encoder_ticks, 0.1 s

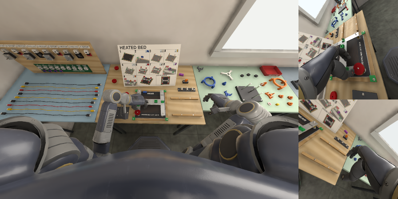R joints 29 -4 20 130 28 -98 -37, 321 -340 153, 0 0 -100, 100 0 0, 67, tips 15 5 124, 24 87 125, 6 88 125, -10 40 66, -21 40 59. L joints -40 -4 30 111 33 -86 -56, 350 62 70, 2 0 -100, -34 94 -1, 38, tips 17 -23 123, 24 -76 125, 6 -76 125, -10 -41 65, -22 -39 60. Torso joints 664. Base. Head 0 63. Camera 96 0 685, 45 0 -89, 0 -100 0
2374,2007,2275,3525,2370,928,1628,67,15,5,124,24,87,125,6,88,125,-10,40,66,-21,40,59,1594,2003,2387,3313,2423,1070,1412,38,17,-23,123,24,-76,125,6,-76,125,-10,-41,65,-22,-39,60,664,0,0,2048,2047,2764

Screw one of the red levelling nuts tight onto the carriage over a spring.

2375,2010,2276,3525,2372,924,1627,67,15,6,124,24,88,125,6,88,125,-10,40,66,-21,40,59,1569,1998,2351,3304,2404,1104,1462,48,36,-12,124,24,-75,125,6,-75,125,-10,-41,65,-21,-39,59,663,0,0,2048,2048,2763
